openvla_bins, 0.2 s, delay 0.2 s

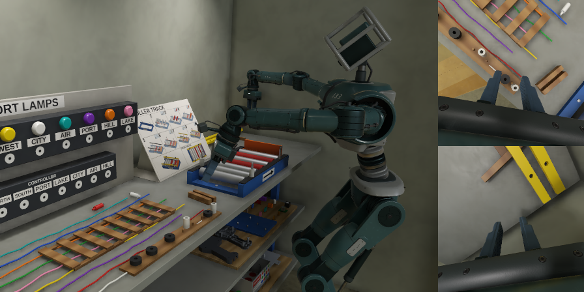R 187 -199 2220, -4 96 26, -56 -24 79, 30. L -37 90 1174, -46 85 25, 1 -27 96, 34. Base. Camera 1365, 4 -96 -27

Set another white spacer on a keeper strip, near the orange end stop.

128 128 128 128 128 128 70 115 157 114 127 126 134 78 128 128 128
